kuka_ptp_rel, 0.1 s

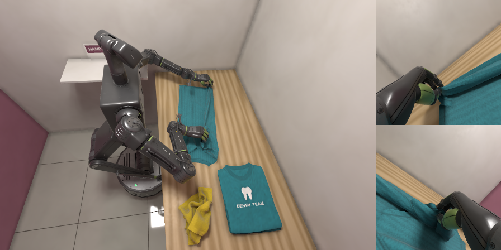R joints 57 37 -102 126 -19 -103 104, 447 -130 54, 55 -11 -83, 81 -17 56, 0, tips 10 52 119, 22 59 125, 2 62 127, -13 53 122, -28 54 109. L joints 38 60 -59 90 -13 -15 82, 605 319 45, 57 -11 -82, -80 18 -58, 0, tips 14 -49 120, 24 -57 125, 3 -58 126, -13 -52 122, -27 -53 109. Torso joints 404. Base. Camera 168 -668 1020, 16 54 -82, 98 -19 7

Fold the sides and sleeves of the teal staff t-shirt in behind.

R: PTP_REL {A1 -0.21, A2 -0.01, A3 -0.13, A4 0.07, A5 -0.27, A6 -0.15, A7 0.07}
L: PTP_REL {A1 -0.44, A2 0.19, A3 0.33, A4 0.36, A5 -0.20, A6 -0.09, A7 0.11}
L: GRIP(0.5)
